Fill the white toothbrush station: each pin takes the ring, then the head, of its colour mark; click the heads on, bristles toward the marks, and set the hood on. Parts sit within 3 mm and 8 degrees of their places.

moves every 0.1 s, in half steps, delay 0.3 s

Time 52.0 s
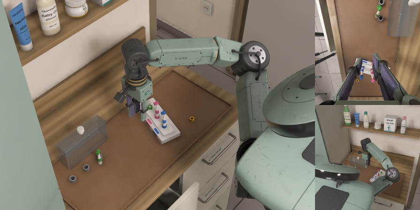C548 R480774486501600499423501563028e565735507

R418548449500458502500
R449552469500476502500
R476548487500490502500
R493532497
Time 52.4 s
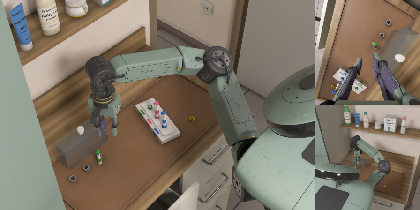C548 R458778471501600500403501524028e539739503

R498514500
R500506500
hold
hold
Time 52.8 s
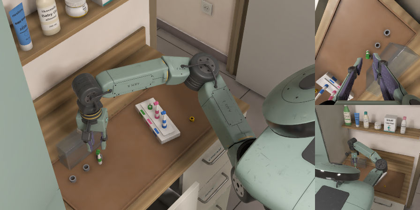C548 R450787467501600500401500513028e531743502

hold
hold
R500516500
R500534500500498500500
R500554502
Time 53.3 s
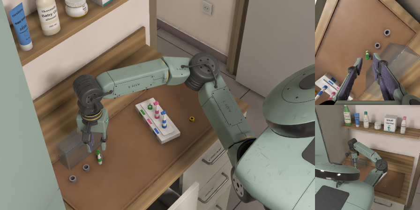C548 R450788467500600500401500513028e531744503

R500566502
R500556500
R500540500500500500472
R500522500
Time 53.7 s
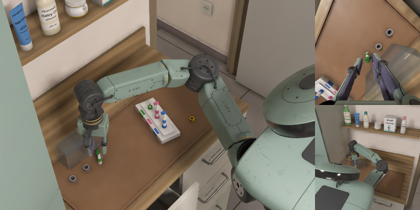C548 R450795467500600500401500512028e532747504

R500510500
hold
hold
hold
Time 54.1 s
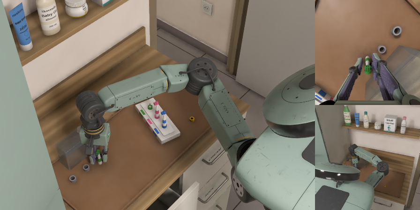C548 R450804467500600500401500512021e531751505

R500484500
R500462502
R509434512500504500500
R521418526500512500500
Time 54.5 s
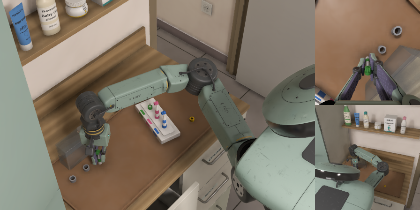C548 R450805467500600500401500512011e531751506

R539426552500526500500
R555442575500538500500
R566464589500546498500
R570478595500550498500e590480514
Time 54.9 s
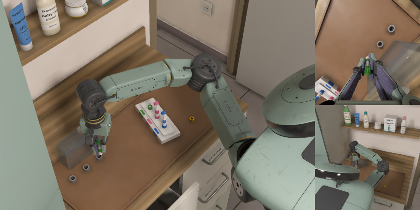C548 R453792469500600500401500516010e535745505

R570488595500550500500
R570494596500550500500
R570500596500550498500
R569506593501548498500
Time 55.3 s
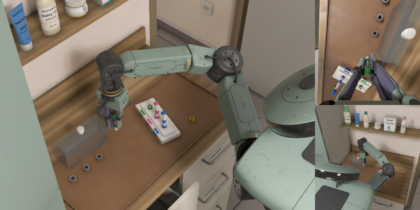C548 R466783488500600500412500547010e552740508

R566512587502542500500
R558520579500532500500
R540530556500518500500
R521534530
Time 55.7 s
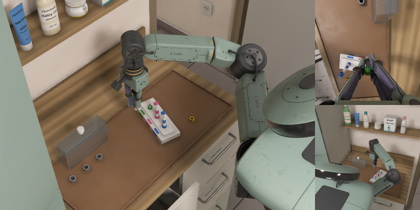C548 R482782509500600500436500577010e570740509

R509526510
R503512503
hold
hold
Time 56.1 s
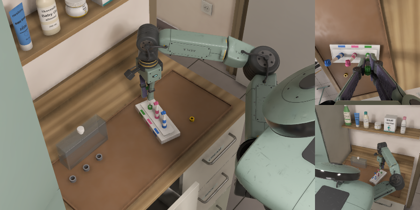C548 R491788522500600499449500586010e579743510

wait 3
R500508498500502500500
R500514498
R500516500
R500516500
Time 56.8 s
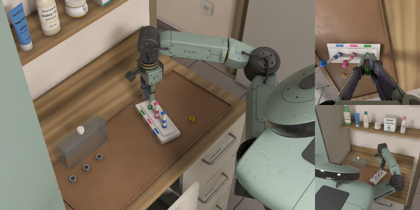C548 R491790522500600500449500586010e580744511

R500516500
R500516500
R500520500
R500520500
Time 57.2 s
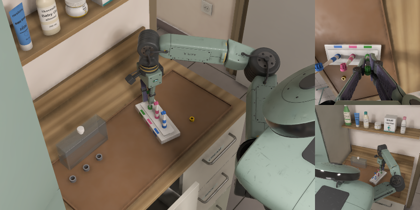C548 R491793522500600500449500586010e580745511

R500524500
R498528500
R498524500
R498524500
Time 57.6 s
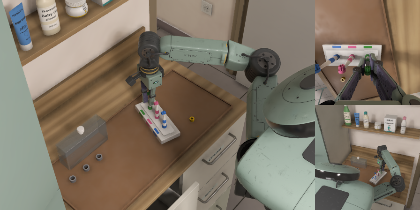C548 R491796522499600500450499586010e580746511

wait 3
R498514500
R498504500
R500500500
R500498498500500500500
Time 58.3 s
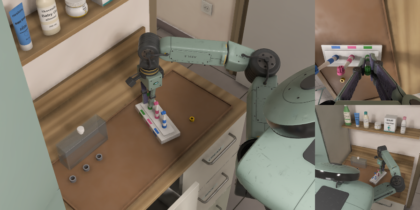C548 R491796522500600500450500586010e580747511

hold
hold
R500498500500500500517
hold
hold
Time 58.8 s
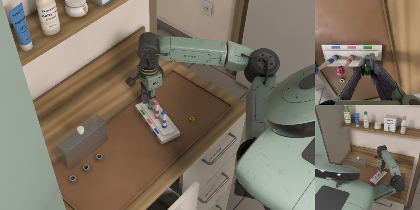C548 R491796522500600500450500586010e580746511

hold
hold
hold
hold
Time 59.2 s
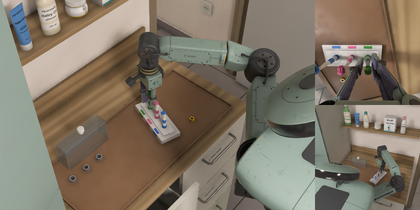C548 R491796522500600500450500586028e580746511

hold
R500486500
R498468500
R498440499
R495422495500504500510
R475416479500516500500
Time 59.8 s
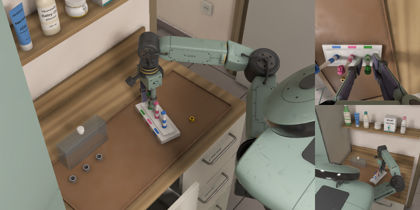C548 R491793522500600500450500586028e580745511

R452422462500530500500
R429440445500546500500e425468487
R415460436500560500500e413478488
R410478433500566500500e407494491
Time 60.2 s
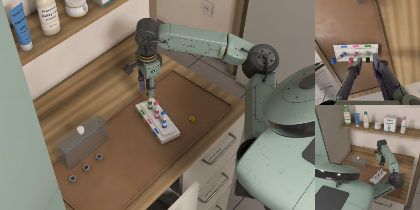C548 R489779520500600500454500589031e576738508

R410488433500566500500e408496487
R409494429500566500500e410490476
R409498429500566502500e408500475
R409502429500566502500e409506472
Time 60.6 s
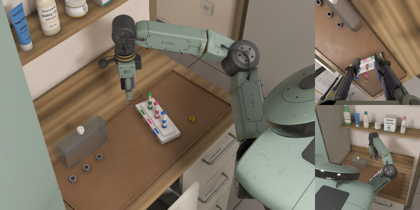C548 R472769507500600500494500600038e558733505

R410508431500564502500e411500463
R420514439500550502500
R432522448500534502500
R455530467500518502500
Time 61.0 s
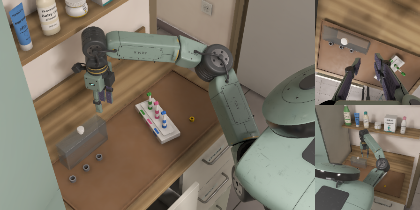C548 R452768491500600499542500591038e538733500

R475534483
R492524494
R500510500500500500500
R500502502
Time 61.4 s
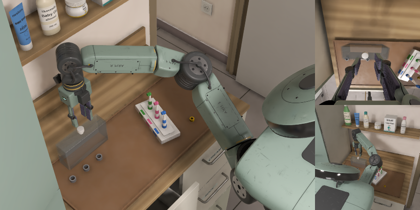C548 R437773480500600500565500576038e524734493

hold
hold
hold
hold
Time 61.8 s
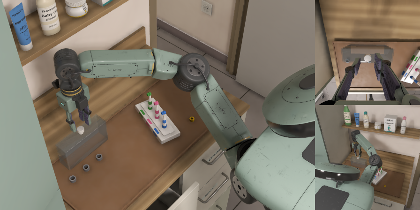C548 R436776479500600500566500575038e523735493

R500514500
R500526502
R500532502
R500528500500500500476
R500518498
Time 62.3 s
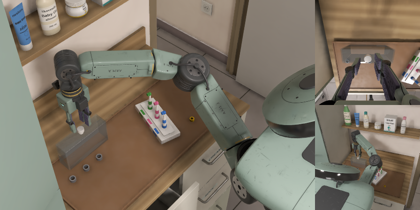C548 R436779480500600500566500575038e523736494

R500510500
hold
hold
hold
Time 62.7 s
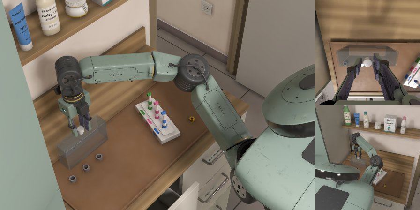C548 R436783480500600500566500575027e523738495

R500486500
R502468501
R518444508500494500490
R537426518500488500500
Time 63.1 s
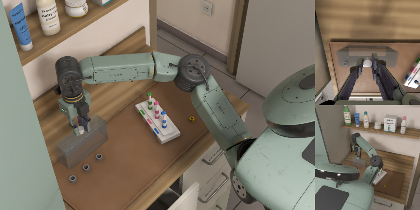C548 R436783480500600500566500575021e524738495

R556420528500472500500
R566422534500456500500
R575432538500448500500
R584438542500442498500
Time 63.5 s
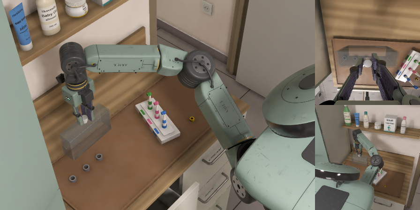C548 R442770483500600500560500580021e527733494

R589452545500440498500
R594464548500438498500
R596478551500438498500
R601488552500440498500
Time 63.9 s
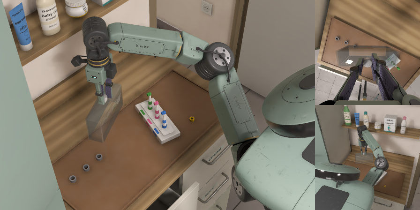C548 R459755491499600500524500597021e540729498

R600500550500440498500e587516520
R598512551500442498500e593512513
R589532545500454498500
R570554537500468498500e577530513
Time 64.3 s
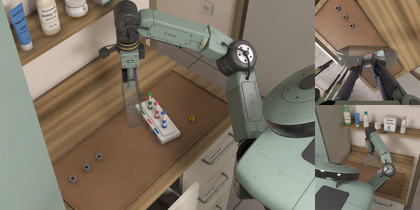C548 R480751502499600500478500598021e557731504

R540574523500484498500e563522504
R514582509500494498500e538524505
R502570500
R500550500
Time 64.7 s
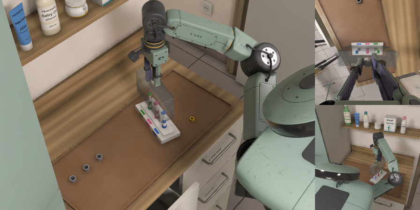C548 R497760511500600500450500586021e577737508

R500528500
R500512500
hold
hold
